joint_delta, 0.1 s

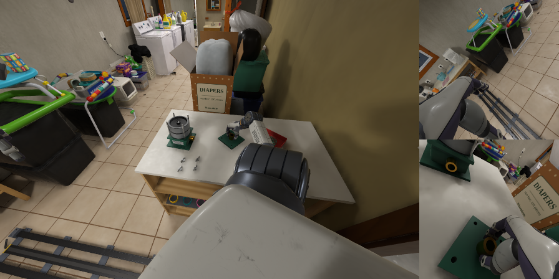R joints -15 33 56 82 52 -70 -36, 308 -694 27, 0 0 -100, 96 -29 0, 25, tips 15 25 124, 24 66 125, 7 64 125, -10 41 57, -21 40 53. L joints 93 12 -67 83 55 -98 61, 625 -6 405, 0 0 -100, -100 0 0, 96, tips 15 12 123, 21 -106 124, 4 -106 125, -13 -107 122, -28 -104 102. Torso joints 788. Base. Head -58 46. Camera 93 -69 661, 37 -59 -72, -85 -52 0

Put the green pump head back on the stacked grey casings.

R495513506539500469531485t503519495i498490497m500492497r500501499l500501500 L499503501503501500500500 B500500500
